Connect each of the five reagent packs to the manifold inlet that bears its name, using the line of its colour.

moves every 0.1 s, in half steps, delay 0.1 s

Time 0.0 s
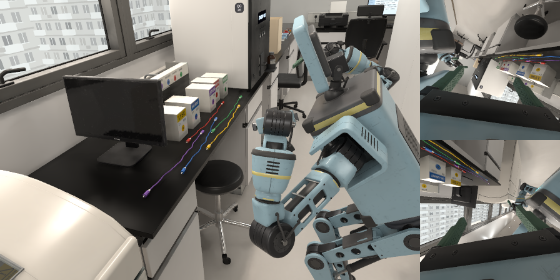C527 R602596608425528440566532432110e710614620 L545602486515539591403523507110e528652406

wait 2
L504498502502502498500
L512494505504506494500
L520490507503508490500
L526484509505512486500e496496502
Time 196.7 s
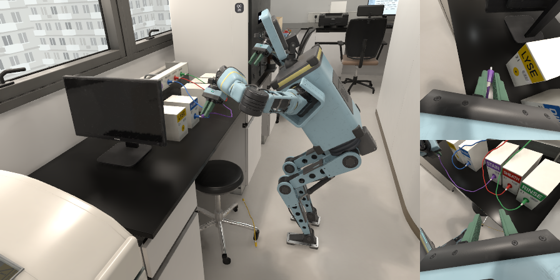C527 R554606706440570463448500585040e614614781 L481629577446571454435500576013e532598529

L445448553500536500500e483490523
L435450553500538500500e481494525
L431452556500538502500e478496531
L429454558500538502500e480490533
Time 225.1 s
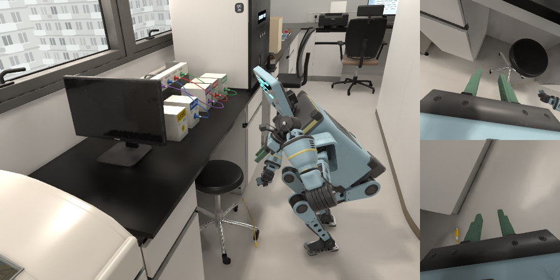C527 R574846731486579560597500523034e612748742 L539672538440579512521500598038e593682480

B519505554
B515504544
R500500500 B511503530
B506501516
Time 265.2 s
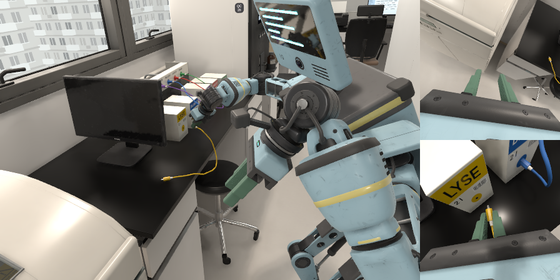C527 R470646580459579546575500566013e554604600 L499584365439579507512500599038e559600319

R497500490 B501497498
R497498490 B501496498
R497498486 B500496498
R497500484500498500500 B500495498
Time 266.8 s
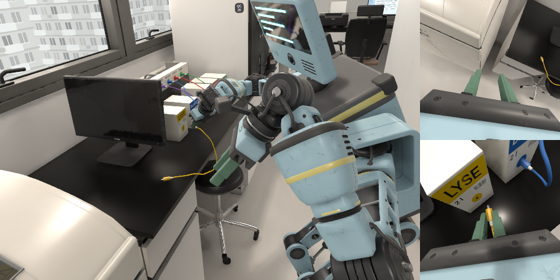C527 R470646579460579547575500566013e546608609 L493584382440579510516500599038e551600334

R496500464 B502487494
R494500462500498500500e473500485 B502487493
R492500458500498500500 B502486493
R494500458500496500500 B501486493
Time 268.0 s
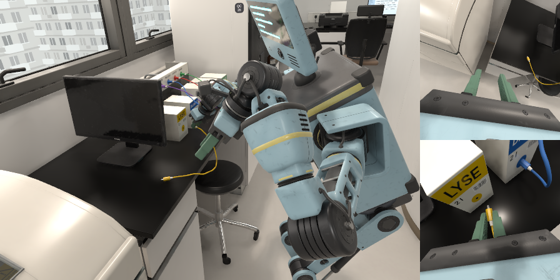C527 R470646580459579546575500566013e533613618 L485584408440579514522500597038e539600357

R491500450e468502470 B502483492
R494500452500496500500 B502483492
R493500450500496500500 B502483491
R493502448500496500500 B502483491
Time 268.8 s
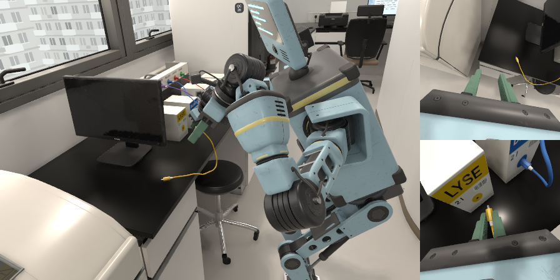C527 R470646579459579547575500566013e525613622 L480584430441579517528500596038e532600375

R493500450500496500500e472488463 B502483491
R493498450500496500500e474488465 B502483491
R493500448500496500500e474490463 B502483492
R493500450500496500500e476492461 B502483492
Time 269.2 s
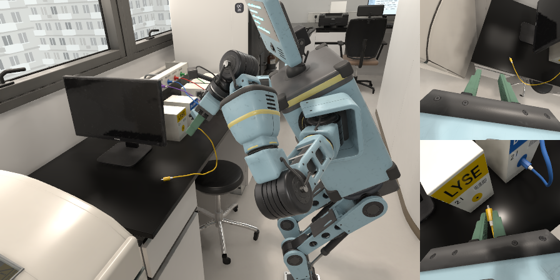C527 R470646579459579546575500566013e522611625 L478584441442579518530500595038e528600385

R494500452e476490459 B502483492
R494500452500498500500e478492461 B502483491
R494500452500496500500e480496461 B502484491
R492498452500496500500e482498463 B502484492
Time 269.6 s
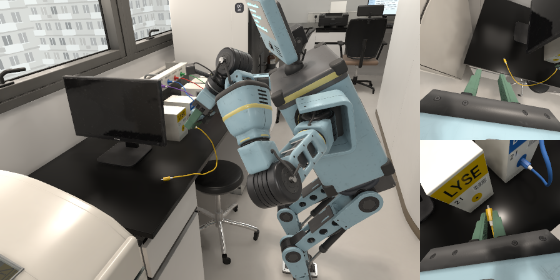C527 R470647579459579546575500566013e519609626 L476584452442579520533500595038e525600394

R494500452500496500500e482496461 B502484493
R494500454500496500500e484496465 B502485492
R494500454e484496463 B502485492
R494502454500496500500e486498465 B502485492
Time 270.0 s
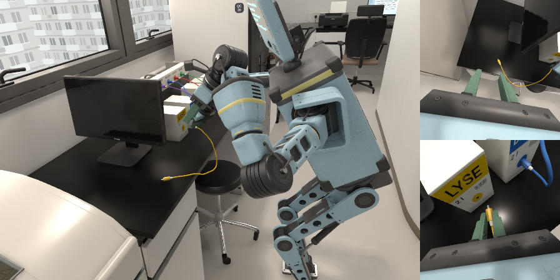C527 R470646579459579546575500566013e518608626 L475584462443579521535500594038e522600403

R494500456e486496463 B502485493
R494498460500498500500 B502486493
R494500460500496500500 B502486493
R494500460 B502487493
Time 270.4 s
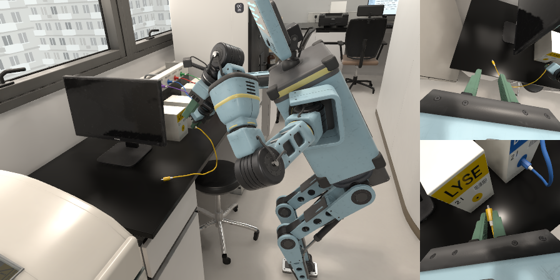C527 R470646579459579547575500566013e517608626 L474584471443579523537500593038e519600411

R496500460 B501487494
R496500464500498500500 B501487494
R496500466500496500500 B502488494
R494500466 B502489494
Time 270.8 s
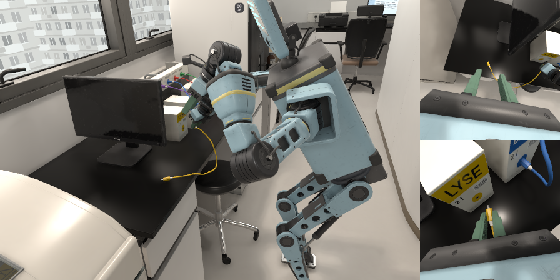C527 R470646579459579547575500566013e517608626 L473584479444579524539500592038e517600419

R494500466500498500500 B501489495
R496500470500498500500 B501490495
R497500472 B501490495
R495500472498498500500 B501491495
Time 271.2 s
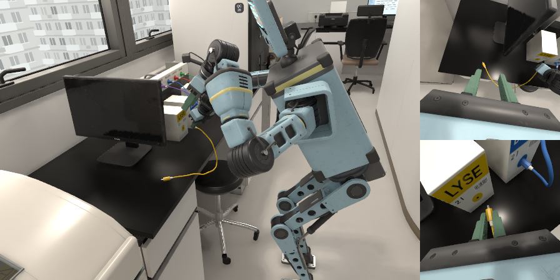C527 R470646579459579547575500566013e518608626 L472584486444579525540500591038e516600425

R495500476e497492480 B501492496
R497500476500498500500 B501492496
R497500478 B501492496
R499500480500498500500 B501493497
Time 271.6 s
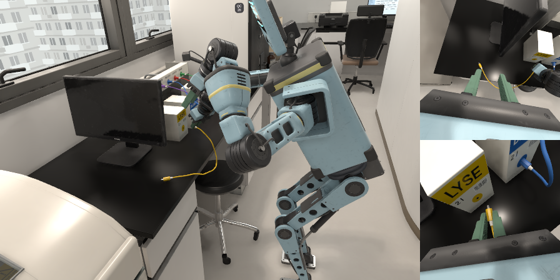C527 R469646579460579546575500566013e518607626 L472584492444579525542500591038e515600430

R497500484500498500500 B501494497
R497500484500498500500 B501495497
R499500484 B501496498
R499500488 B500496498
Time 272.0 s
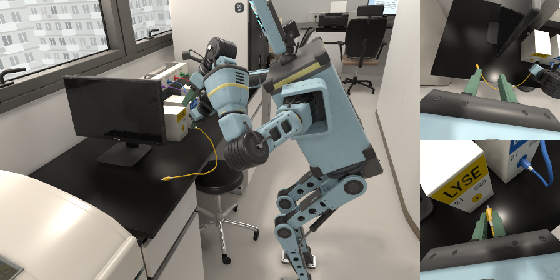C527 R469647579459579546575500566013e519607626 L472584496445579526543500590038e514600433

R497500490 B500497498
R500498492500498500500 B500497499
hold
R500500498 B500499499
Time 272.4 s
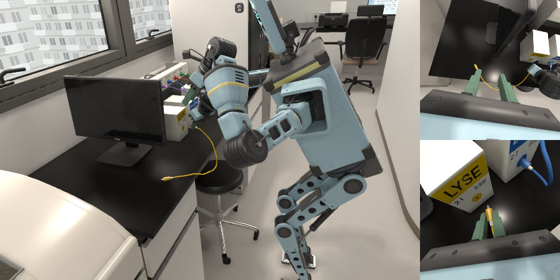C527 R470646579459579546575500566013e520607626 L472584498445579526543500590038e514600435

hold
R498500498
hold
R500500500
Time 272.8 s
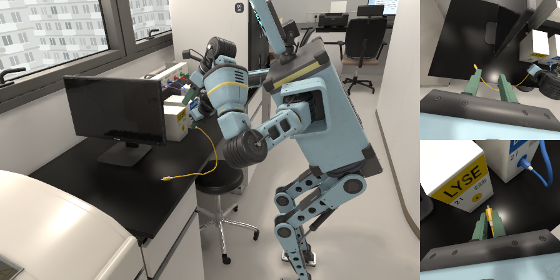C527 R470646579459579546575500566013e520607626 L472584499445579526543500590038e514600436

hold
hold
hold
R498498494500494500500 L490494505500504500500e496492504
R493494488500488500500e498480502 L477484511498508498500e490480508
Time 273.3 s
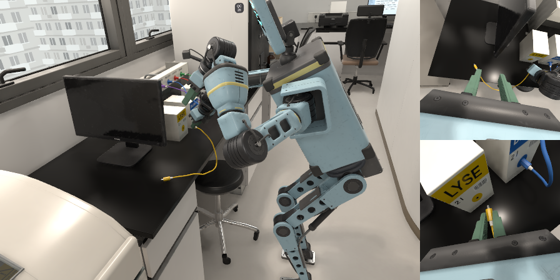C527 R470646579459579546575500566013e520607626 L472584499445579526543500590038e514600436

R489490481500478502500e498466504 L455472518498514496500e475466519
R487490475500470502500e498460506 L435460525496520494500e466456532
R485490473500468500500e498462504 L422454532496524494500e460444542
R485490473500466500500e500472506 L416450536496526494503e465436554
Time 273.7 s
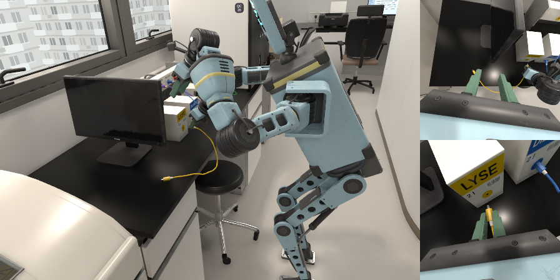C527 R467644575451578538561500579013e519601626 L461577503452582531555500584038e509593440

R486490471500466502500 L416448538496526494500e465432560
R487490473502468502500 L420448544496524496510e462432574
R489492479502476500500 L433454561494518496500e466432584
R491494484500484500500 L450464581494510494515e471436592
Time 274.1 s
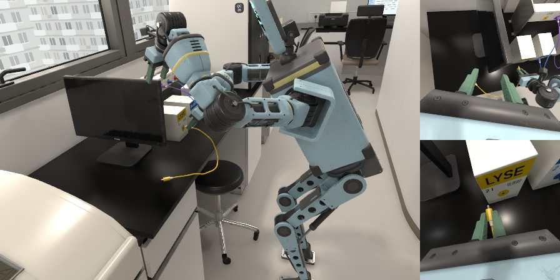C527 R464642569443578526541499591013e519597628 L443566513462585537569500572051e501579454

R498498492498490500500 L473476596496500494500
R500498498 L491488605496492496516
L503494608496488496500
L507496608496486496516
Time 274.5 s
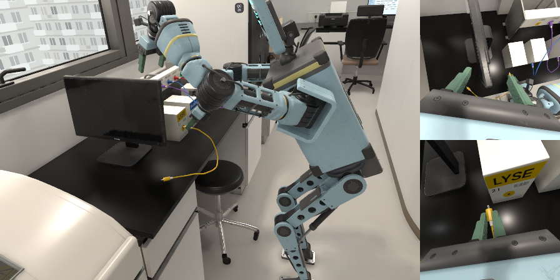C527 R463642567441578522535500594013e519596628 L438561534466588533569499573081e495568474

L507498608496484496500
R500500502 L507504606496484494512e500472588
L505518602496486494500
L503538596496486496503
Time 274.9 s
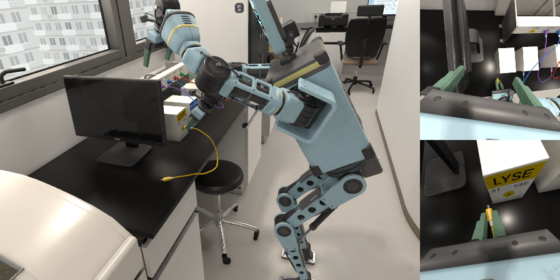C527 R463642567441578522535500594013e519596628 L440561557467591525560500580107e494562493

L496564580496486494500
L491580565498488494500
L491592553498488496500
L490598545498488496500
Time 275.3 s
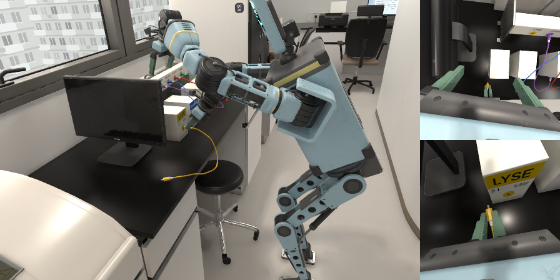C527 R463642567441578522535500594013e519596628 L439576574468593519551500586110e493565507

L490598545498490494500e489542527
L490598545498490494500e493538528
L490598545498490496500
L490598543498490496500
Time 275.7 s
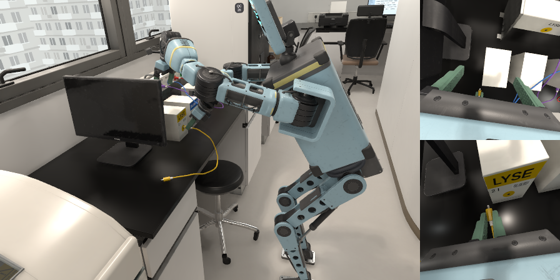C527 R463642567441578522535500594013e519596629 L437598584470594515544500590110e490575514

L490592541498490496500
L492582536498490496500
L493560526498492496500
L497536516
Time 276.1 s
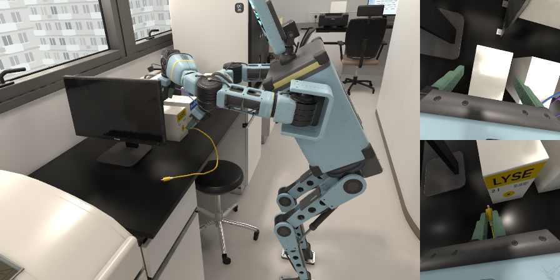C527 R463642567441578522535500594013e519596629 L435617592472596511537500593110e490585523

L498514506
hold
L500500500
hold
hold
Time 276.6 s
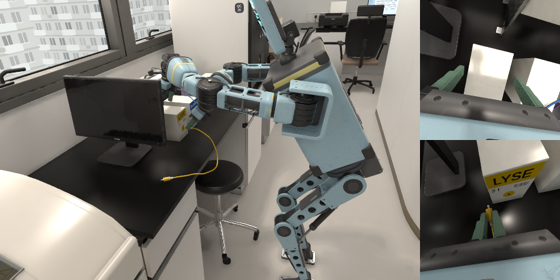C527 R463642567441578522535500594013e519596629 L435620594473596510536500593110e491587525

hold
L498510498
L496522498
L496534498
L498540498
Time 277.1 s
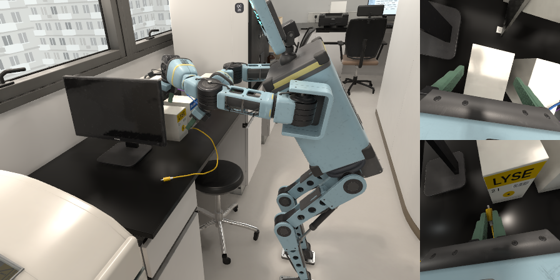C527 R463642567441578522535500594013e519596629 L435623594473596510536500593110e490588525

L498544498
L498542500e497514490
L500536500e498512492
L500526500
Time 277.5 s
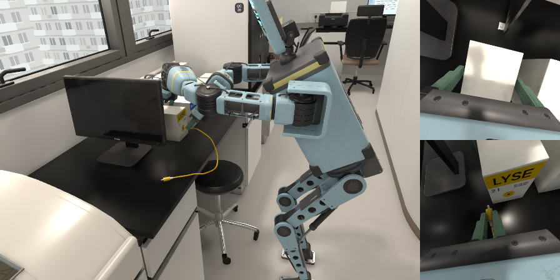C527 R463642567441578522535500594013e519596629 L434632593473596510536500593110e489593523

L502514500
hold
L500500500
L500500500500502500480
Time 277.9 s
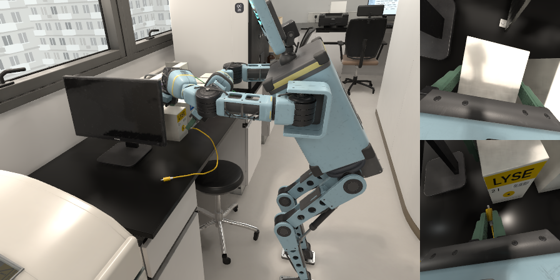C527 R463642567441578522535500594013e519596629 L434635593473596510536500593110e489595522

hold
L500500500500500500500
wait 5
L498500500
hold
hold
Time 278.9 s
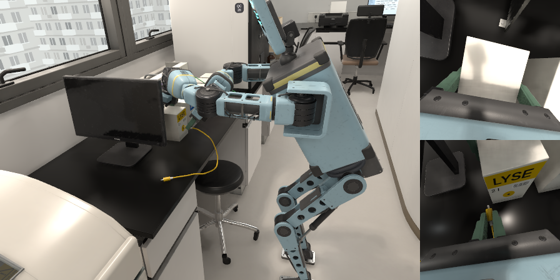C527 R463642567441578522535500594013e519596629 L434635593473596510536500593100e489595522

hold
R501506510 L498502500
R501514522 L498504502
R502524538 L498506502
R503530550
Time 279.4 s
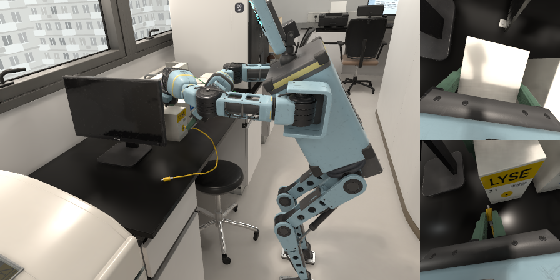C527 R463643569441578522535500594013e520597631 L434635593473596510536500593100e489595523

R499530556 L498508500
R497528552e510508544 L498510500
R490520535
R483508519
